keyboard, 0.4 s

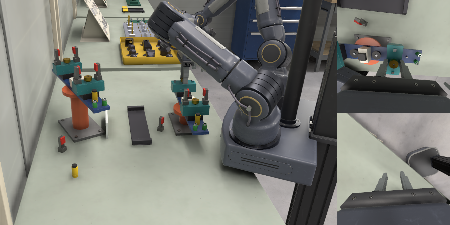R 162 564 1579, 0 100 0, 81 0 -59, 36. L 86 535 1357, 0 100 0, -17 0 99, 33. Base. Camera 1536, 2 45 89, 100 -4 0

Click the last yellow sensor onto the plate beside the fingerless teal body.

L> x33
